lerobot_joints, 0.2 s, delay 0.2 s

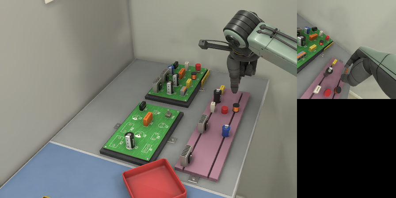R joints 16 -8 113 -35 -90 66, 415 -208 74, 1 0 -100, 7 -100 0, 12, tips 19 34 148, 21 78 150, 8 53 81, -14 49 72. Torso joints 729. Base. Camera 217 639 603, 43 -71 -56, -87 -48 -7
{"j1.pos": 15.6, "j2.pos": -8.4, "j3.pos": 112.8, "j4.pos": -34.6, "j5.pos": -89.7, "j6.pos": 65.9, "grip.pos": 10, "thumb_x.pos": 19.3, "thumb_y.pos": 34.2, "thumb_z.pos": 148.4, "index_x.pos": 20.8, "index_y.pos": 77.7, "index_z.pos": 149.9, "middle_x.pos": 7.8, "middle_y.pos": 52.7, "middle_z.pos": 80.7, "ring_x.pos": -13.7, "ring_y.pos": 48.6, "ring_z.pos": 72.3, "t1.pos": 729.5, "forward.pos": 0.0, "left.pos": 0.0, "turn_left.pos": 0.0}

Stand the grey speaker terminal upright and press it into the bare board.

{"j1.pos": -1.7, "j2.pos": -3.3, "j3.pos": 109.2, "j4.pos": -37.7, "j5.pos": -101.0, "j6.pos": 78.4, "grip.pos": 0, "thumb_x.pos": 20.4, "thumb_y.pos": 47.0, "thumb_z.pos": 145.5, "index_x.pos": 22.5, "index_y.pos": 65.8, "index_z.pos": 146.5, "middle_x.pos": 7.8, "middle_y.pos": 52.7, "middle_z.pos": 76.6, "ring_x.pos": -13.7, "ring_y.pos": 50.2, "ring_z.pos": 68.3, "t1.pos": 729.5, "forward.pos": 0.0, "left.pos": 0.0, "turn_left.pos": 0.0}
